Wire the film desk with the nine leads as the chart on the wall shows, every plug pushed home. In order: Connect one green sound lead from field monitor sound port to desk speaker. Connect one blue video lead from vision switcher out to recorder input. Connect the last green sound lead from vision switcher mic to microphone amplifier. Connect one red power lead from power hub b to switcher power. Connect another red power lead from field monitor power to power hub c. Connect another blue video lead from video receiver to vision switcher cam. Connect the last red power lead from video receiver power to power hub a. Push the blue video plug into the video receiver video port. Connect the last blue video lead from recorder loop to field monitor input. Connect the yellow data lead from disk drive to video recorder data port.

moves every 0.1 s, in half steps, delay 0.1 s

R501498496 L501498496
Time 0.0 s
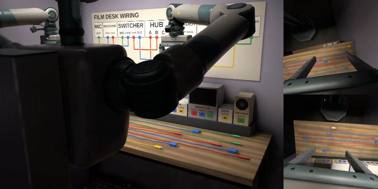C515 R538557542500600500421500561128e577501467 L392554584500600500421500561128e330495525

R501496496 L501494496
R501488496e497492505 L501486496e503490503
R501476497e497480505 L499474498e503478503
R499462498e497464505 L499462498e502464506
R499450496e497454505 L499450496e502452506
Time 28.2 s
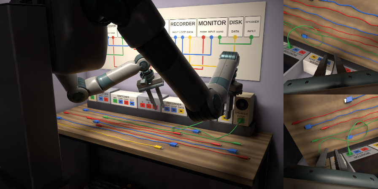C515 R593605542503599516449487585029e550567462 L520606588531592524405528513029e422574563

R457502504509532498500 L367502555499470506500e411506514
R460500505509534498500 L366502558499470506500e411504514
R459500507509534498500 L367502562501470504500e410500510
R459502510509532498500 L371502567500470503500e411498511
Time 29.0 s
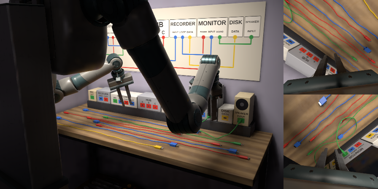C515 R580607545513596523485479597029e534577461 L477607610518593532406526479029e390575566

R466500515506532495500 L382500576502472499500
R469502515506532495500 L380500578502470499500
R467502517506532495500 L382500576502470499500
R470500517505534493500 L380500575502470499500e427478503
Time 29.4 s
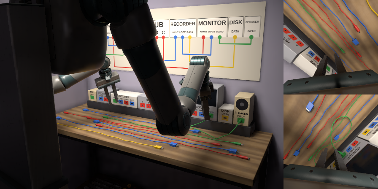C515 R574607548520595523503476597029e526580464 L456607624514593535411527464029e376573567

R470502517503534495500 L380500578502470499500e431474505
R470504520502534493500 L382500576503470497500
R474508522501532494500 L382500576502470499500
R475512520498532494500 L382498576502472499500
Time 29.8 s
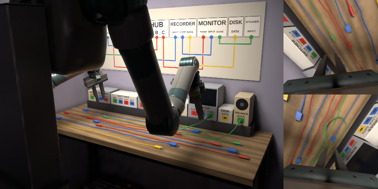C515 R569608551528594520522474594029e517581468 L436608637509592537419528449029e363569567

R478516521495532497500 L382498576503472500500
R481522521490532498500 L380498575504470499500e455474506
R487532521486530501500 L391508572500470503500
R492540519483526504500 L407524569492470509500
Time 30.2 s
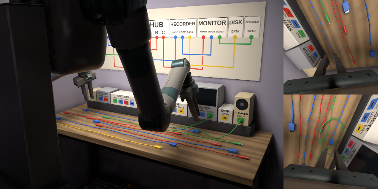C515 R565611555532594511539477589029e511580475 L416608651503592539429529436029e355565567

R498544517479522507500 L434544562484472516500
R506546513479516509500 L466560546477474522500
R506538511482512510500 L490560529475480523500
R507526505485506507500 L504548515480486519500
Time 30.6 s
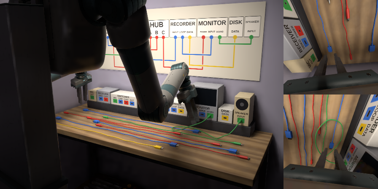C515 R565619559529596495550489586029e510575486 L405617661489595528439516423029e359562573

R503514500491504505500 L507528505487492513500
L504512499
hold
L500498497
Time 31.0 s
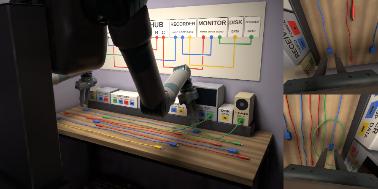C515 R566622559526596489553495585029e512572490 L406622663481596520442506419029e370561579

L500498497500500500500
hold
hold
hold
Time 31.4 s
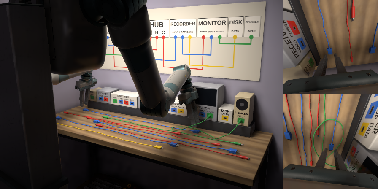C515 R566622559526596489553495585029e512572490 L406622663481596520442505419029e370561579

L502496496
R502500493 L503496495
L505496493
R503500495
hold
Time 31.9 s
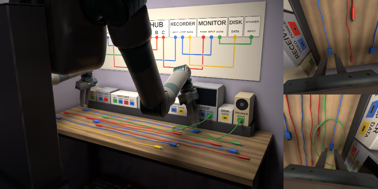C515 R566622559526596489553495585029e512572490 L407622663481596520442505419029e370561579

hold
hold
R497508500 L506506495500498500500
R494520502 L512518493500494500500
R494530502 L515528493
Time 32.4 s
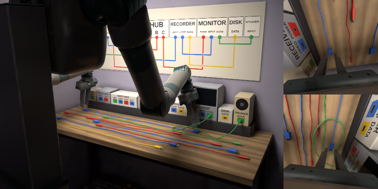C515 R566623559526596489553495585029e512572490 L407623662481596520442505418029e370562579

R496534501 L512532493501494502500
R497532500 L506530495
R499526498 L505526496
R499516498
